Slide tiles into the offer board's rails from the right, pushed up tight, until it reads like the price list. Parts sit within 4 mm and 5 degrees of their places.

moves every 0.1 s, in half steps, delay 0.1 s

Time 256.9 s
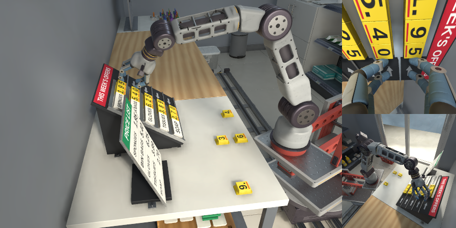C533 R454609485444577529418443493044t518470647i518530647m482529647r482471646e583556479

hold
R500500497
Rt501499500i500501500m500502500r500498500
R502498501t501495499i500506500m500506500r500495500
R503496505t501490499i500510500m500509500r500491500
R510486506t501485499i500515499m500511500r500489500
R518474507t500485500i500512500m500509500r500490500
R532456515t500493500i500505500r500494500
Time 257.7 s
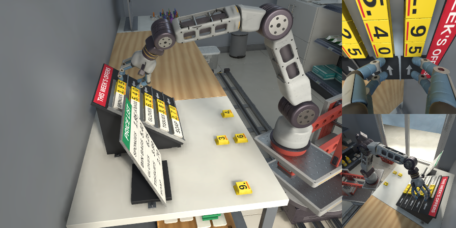C533 R455608485444577529418443492062t519461646i518538647m482537647r482463646e584556479

R547446525t499501500
R557442539
R556450549t500503501i500499500
R554456560
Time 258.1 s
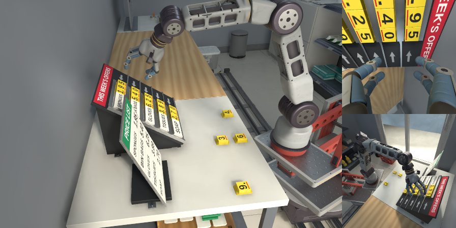C533 R463598490443577528418443492072t518456646i518544647m482542647r482458646e593552482

R549464559
R537474548
R525484532
R512492516
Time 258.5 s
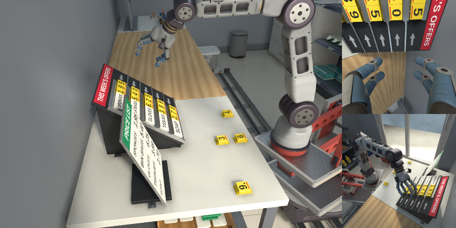C533 R473590502443577528418443492071t519457647i518544647m482542647r482457646e603548485

hold
hold
hold
hold
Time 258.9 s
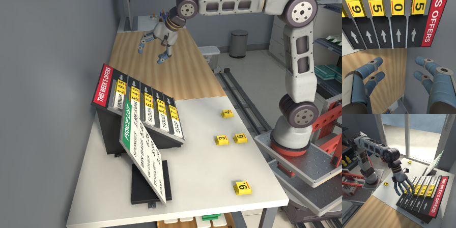C533 R475589504444577528418443492071t519457647i518544647m482542647r482457646e605548486

hold
hold
hold
hold
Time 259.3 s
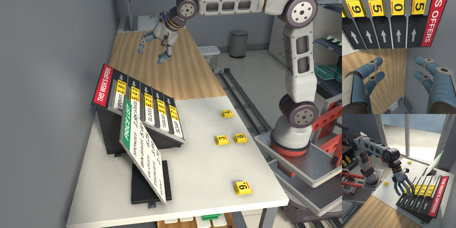C533 R475589504444578528418443493071t519457647i518544647m482542647r482457646e605548486

hold
hold
hold
hold
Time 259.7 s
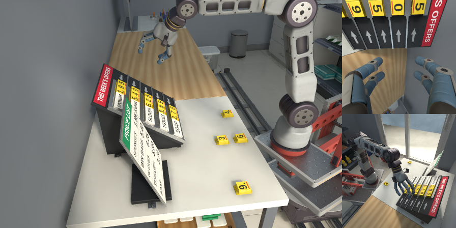C533 R475589504444578528418443493071t519457647i518544647m482542647r482457646e605548486

hold
hold
hold
hold
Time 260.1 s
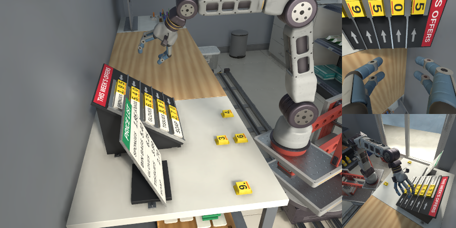C533 R475589504444578528418443493071t519457647i518544647m482542647r482457646e605548486

done
